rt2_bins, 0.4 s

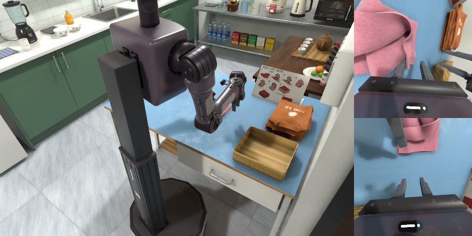R 508 -93 897, 13 3 -99, 96 23 14, 36. L 469 17 850, 32 -64 -69, 16 -69 71, 39. Base. Camera -433 -744 1739, 47 61 -63, 76 -65 -6

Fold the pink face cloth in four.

0 128 128 128 128 128 128 172 127 132 124 130 128 130 255 128 128 128
